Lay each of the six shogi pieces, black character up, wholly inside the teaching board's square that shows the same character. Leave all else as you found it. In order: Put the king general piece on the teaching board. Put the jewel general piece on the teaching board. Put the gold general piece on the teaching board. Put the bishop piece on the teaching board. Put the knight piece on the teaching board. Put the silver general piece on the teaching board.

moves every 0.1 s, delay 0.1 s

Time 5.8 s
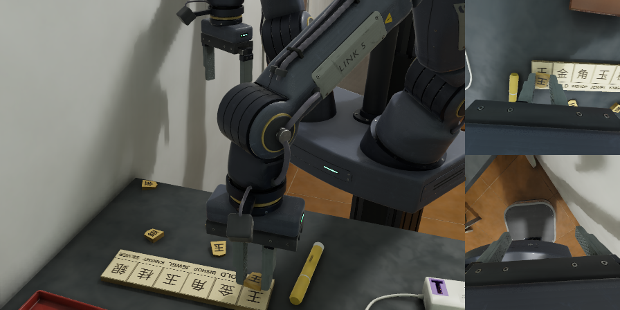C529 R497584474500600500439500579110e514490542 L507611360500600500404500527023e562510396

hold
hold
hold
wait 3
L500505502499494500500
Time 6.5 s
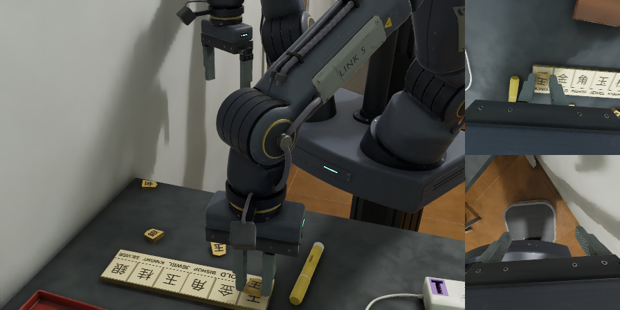C529 R497584474500600500439500579110e514490542 L507611360500600500404500527023e562510396

L500511503499489500500
L500512503
L501508501500497501500
L501504500
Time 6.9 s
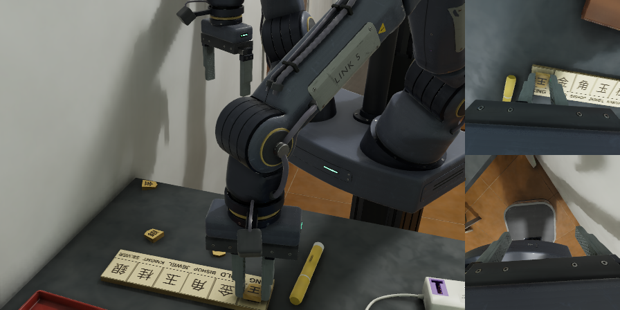C529 R497584474500600500439500579110e514490542 L507615361500600500402500518023e559511397

L501501500500500500510
hold
L500500500500500500500
hold
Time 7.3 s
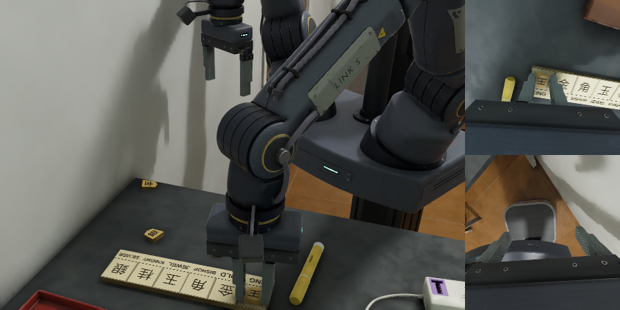C529 R497584474500600500439500579110e514490542 L507616360500600500402500517023e559511396

hold
hold
L501498501
L501490501
L500483503500499500500
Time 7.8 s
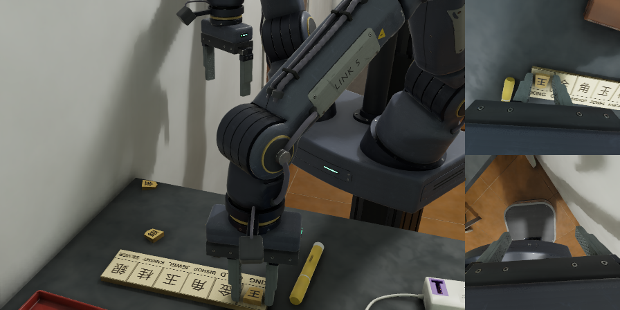C529 R497584474500600500439500579110e514490542 L507616360500600500401500517033e560511397

L496482511500496500500
L491488521500493500506
L486493532500491500500
L484497539500491500500
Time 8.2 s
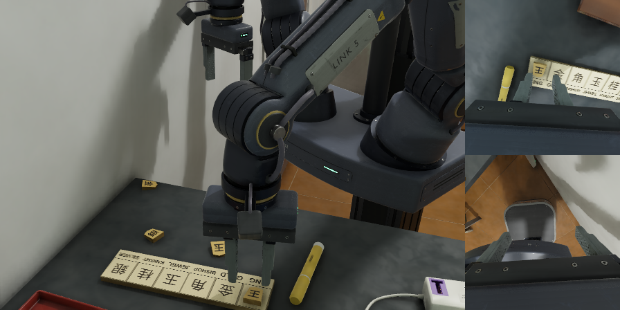C529 R497584474500600500439500579110e514490542 L504610366500600500401500511033e559507401

L482499543500491500500
L482501542500491500500
L485505536500491500500
L490509527500491500500
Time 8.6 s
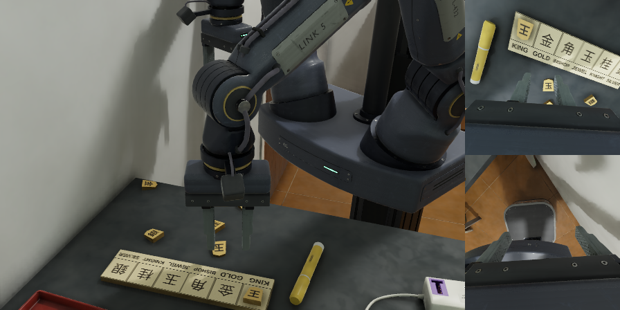C529 R497584474500600500439500579110e514490542 L496610383500600500400500497039e554506410

L495507515
L498502506
hold
hold
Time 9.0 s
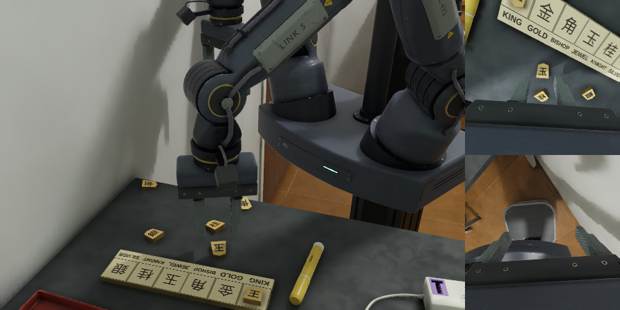C529 R497584474500600500439500579110e514490542 L494613388500600500400500491039e552506411

L501508500
L500515500500500500490
L501516500
L501509499
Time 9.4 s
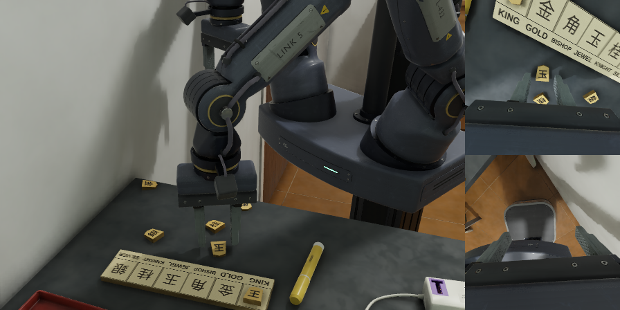C529 R497584474500600500439500579110e514490542 L494617388500600500400500491039e551507411

L501504500
hold
hold
L501499500500500500491
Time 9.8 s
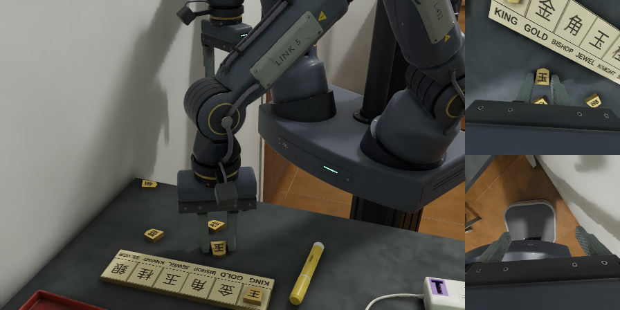C529 R497584474500600500439500579110e514490542 L494619388500600500400500491029e549508410

hold
L501498500
L500491501
L499483499500501501496
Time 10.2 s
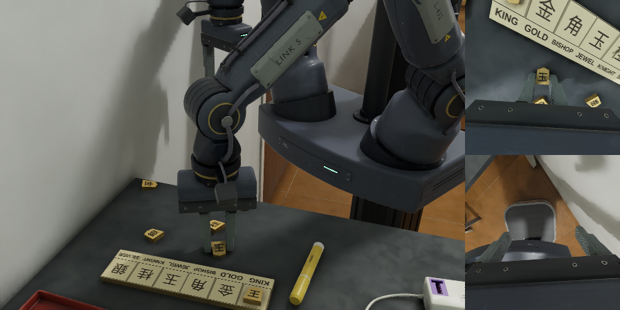C529 R497584474500600500439500579110e514490542 L494617388500600500400500491023e550508411

L493479491500507500500
L485480481500513500500
L475487471500516500500
L470496467500517500500
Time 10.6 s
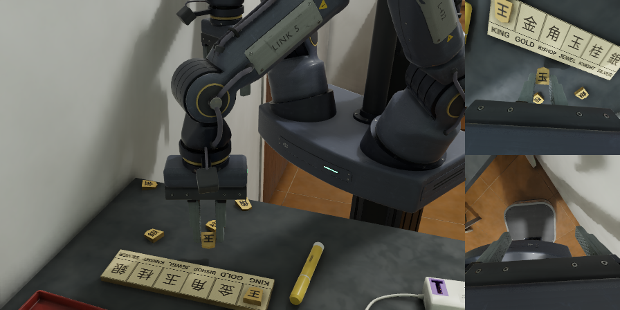C529 R497584474500600500439500579110e514490542 L488610381500600500400500506022e550510408

L472503469500517500500
L479506476500515500500
R502499501 L489504486500509501500
hold
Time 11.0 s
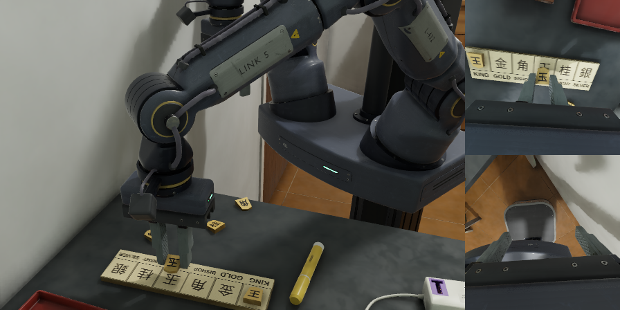C529 R497584474500600500439500579110e514490542 L479612371501600500403501525022e544519402

hold
hold
L501505501500501500500
L501511501500502500500
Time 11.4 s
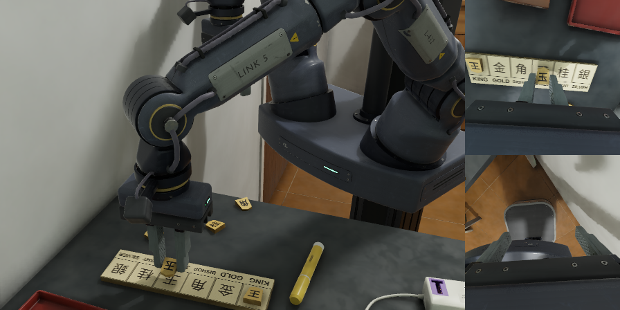C529 R497584474500600500439500579110e514491543 L479612371500600500404500527022e543520401

L501512501
L501508501
hold
L501501501499500500510
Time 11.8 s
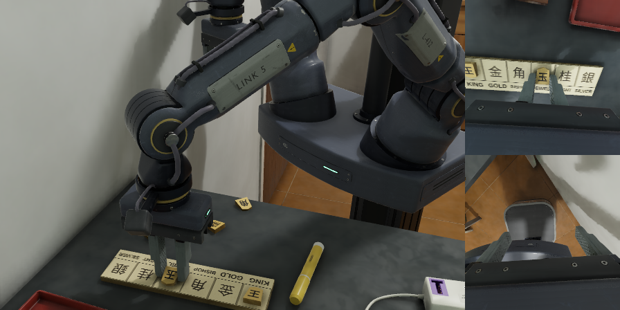C529 R497584474500600500439500579110e514491543 L479616371500600500404500528022e542522401

hold
L501500501500500500500
hold
L501498500
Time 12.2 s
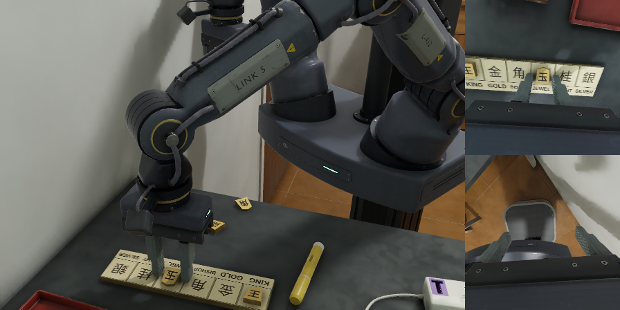C529 R497584474500600500439500579110e514491543 L479616371500600500404500528032e542522401

L500490500
L500483502500501500500
L497483512499506500500
L493487524497513501506
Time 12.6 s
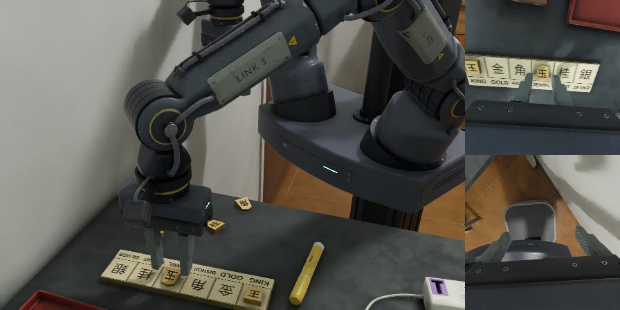C529 R497584474500600500439500579110e514491543 L478611373500600499405500531032e543519402

L488493537496520502500e500489514
L485496545495525503500e499490516
L485498547495526503500e498491517
L484499548495527503500
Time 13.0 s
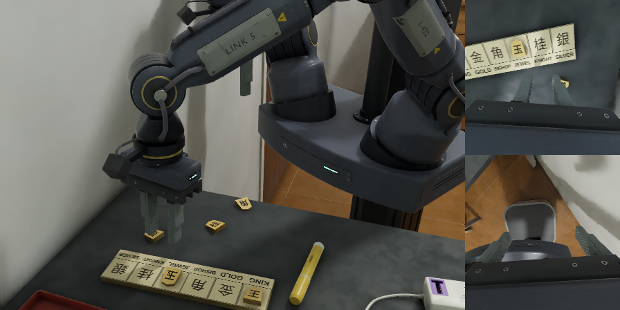C529 R497584474500600500439500579110e514491543 L473610387496600494418500557038e543516407

L484499547496526504500
L485499548497526505500
L485498548497526505500
L485498547497526505500
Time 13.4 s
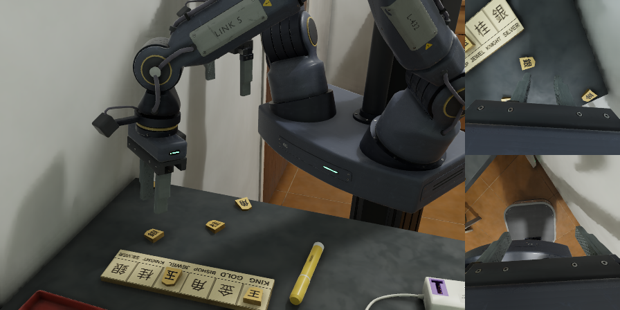C529 R497584474500600500439500579110e514491542 L465609410486599492448500586038e542512416

L484499548498527505500
L485500547498527506500
L487505540499522505500
L490509532499517504500
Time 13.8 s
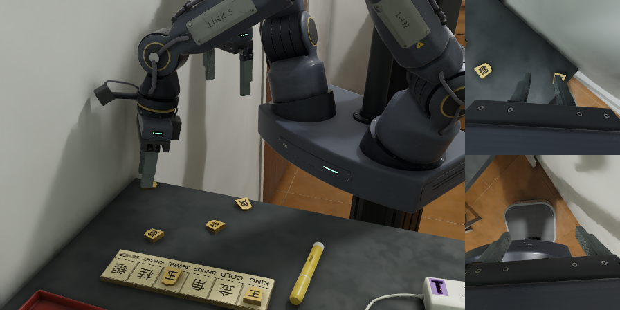C529 R497584475500600500439500579110e514491542 L459610429476597496483500599038e539512421

L494506517500510502500
L499502507
hold
hold
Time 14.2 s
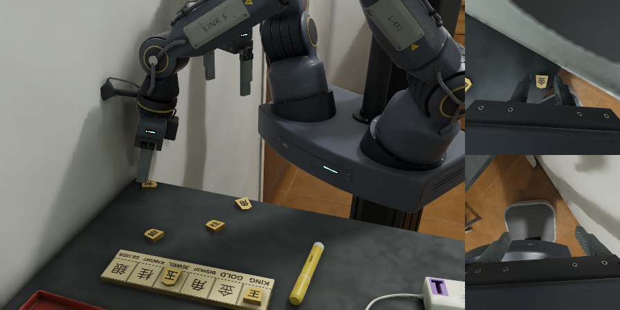C529 R497584474500600500439500579110e514491542 L457612433475597498492500600038e538514421

hold
hold
L502499498
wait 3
L501507501
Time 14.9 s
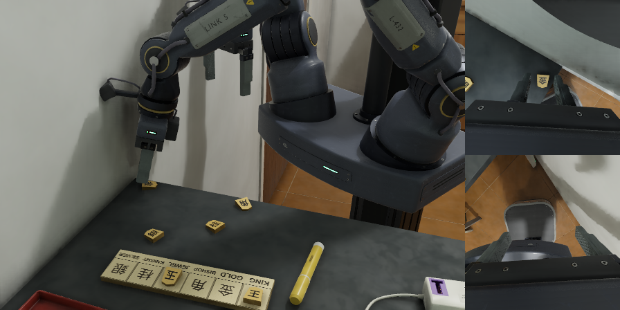C529 R497584474500600500439500579110e514491542 L458612433475597498492500600038e538514421

L500515501500500501490
L501516501
L501510500
L501504500
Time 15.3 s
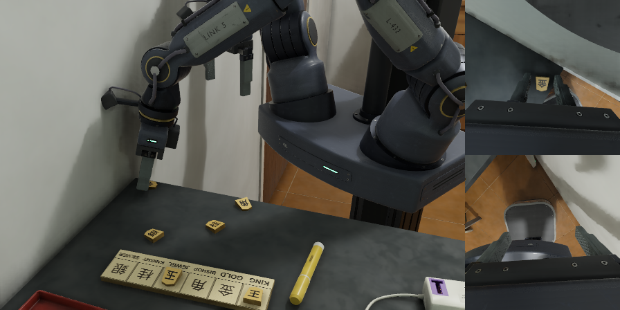C529 R497584474500600500439500579110e514491542 L458617433474597498492500600038e536516421

hold
hold
L501499500500500500491
hold
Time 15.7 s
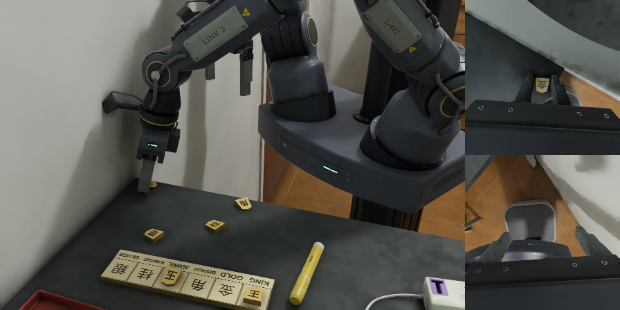C529 R497584474500600500439500579110e514491542 L457618433474597498492500600028e536516421

L501498500
L501491500
L502482498500500500496
L507478489500502500500
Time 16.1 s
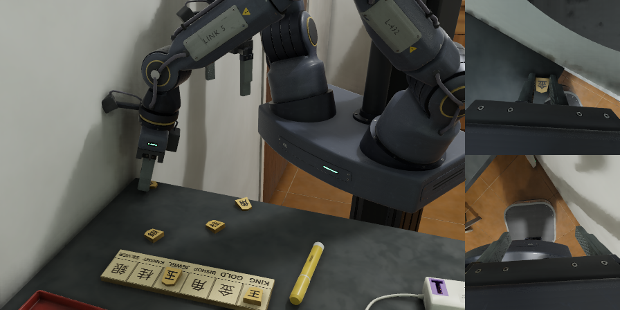C529 R497584474500600500439500579110e514491542 L457616433474597498492500600023e537514421

L514480478500505500500
L520487466500506500500
L524494458500506500500
L526499455500506500500
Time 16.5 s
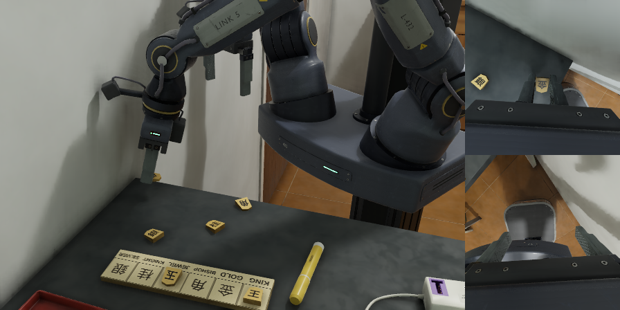C529 R497584474500600500439500579110e514491543 L463609422474597499498500600022e546511412

L526500455500506500500
L526500454500506500500
L526499455500506500500
L527499455500506499500
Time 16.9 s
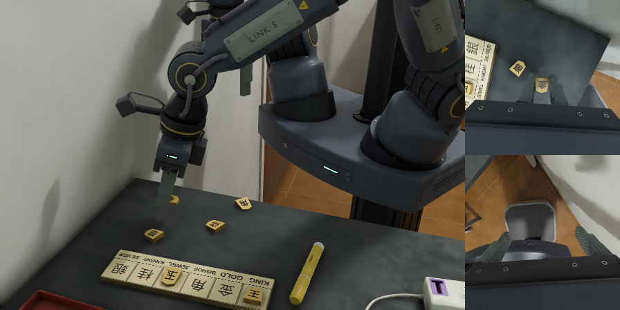C529 R497584474500600500439500579110e514491543 L474609403474596502507500600022e557510400

L526499455500506500500
L525499455500506500500
L526500455500506500500
L525499455500506500500
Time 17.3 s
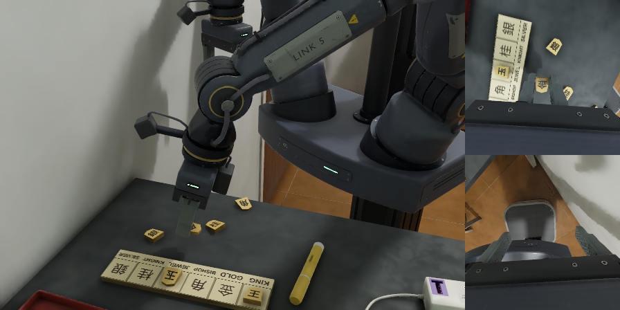C529 R497584474500600500439500579110e514491543 L483609387474597504515500599022e564511393

L525500457500506500500e522510479
L521503464499506500500
L517506472499506500500
L509504485
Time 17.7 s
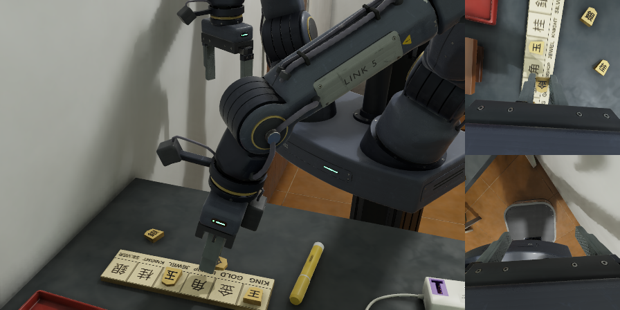C529 R497584474500600500439500579110e514490542 L493610369475597506524500597022e573515385

L504501495
L501499500500500500500
hold
hold
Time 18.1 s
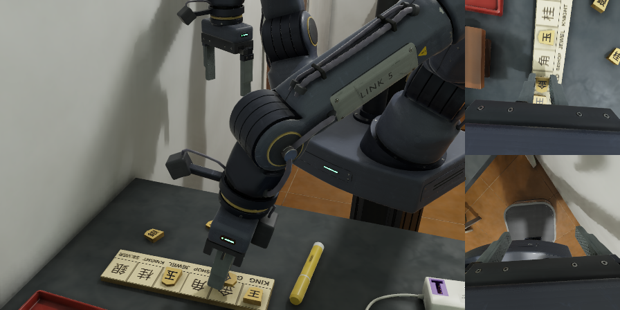C529 R497584474500600500439500579110e514490542 L495611364475597507527500596022e575516383

hold
hold
L500499501
L499499502
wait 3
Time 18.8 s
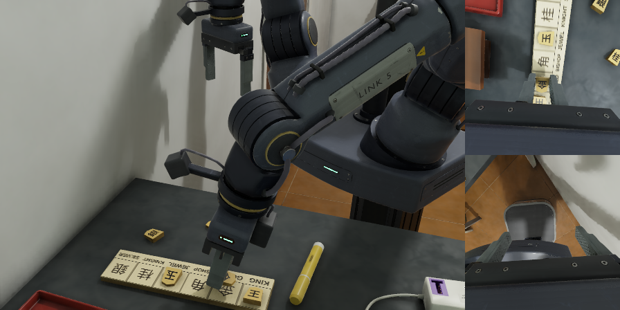C529 R497584474500600500439500579110e514490542 L495611365475597507527500596022e575516383

L501505501
L500511501500501500500
L500512500
L500508500
L501503500
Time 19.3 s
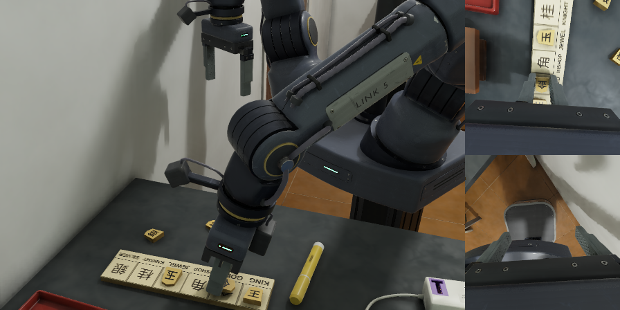C529 R497584474500600500439500579110e514490542 L495615365475597507528500596022e573518382

L501501501500500500510
hold
hold
hold
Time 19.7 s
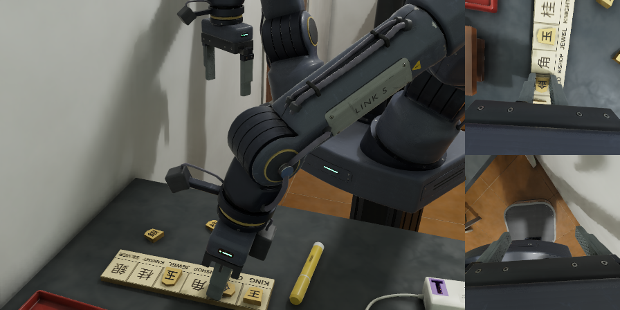C529 R497584474500600500439500579110e514490542 L495616365475597507528500596022e573519382

hold
hold
L501498501
L501490501
L501483502500501500500
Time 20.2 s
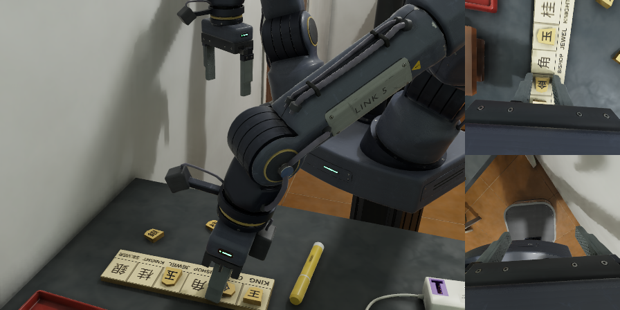C529 R497584474500600500439500579110e514490542 L495615365475597508528500596032e574518382

L502483510499507498500
L504488521498513496506
L505493532498516496500
L507497539498517496500
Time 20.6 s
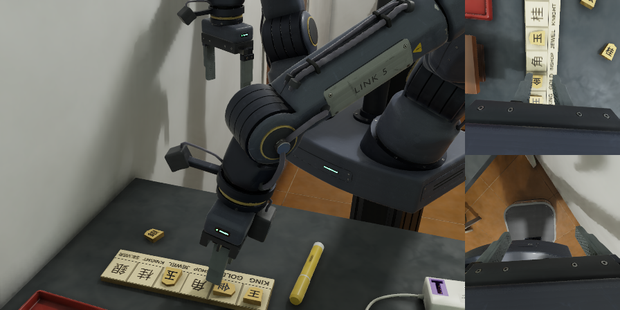C529 R497584474500600500439500579110e514490542 L496609370479597509539500592032e574514385

L508500541498517495500
L508500542497516495500
L507500542497516496500
L508500542497517496500
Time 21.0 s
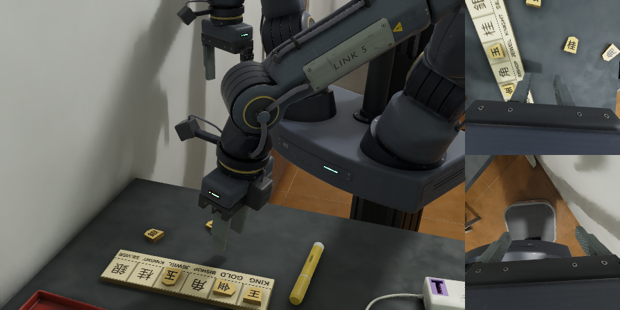C529 R497584474500600500439500579110e514490542 L499609387488599509560500580038e573510390

L508500542497517496500
L508500541496516496500
L507499541496516497500
L507500541496517497500
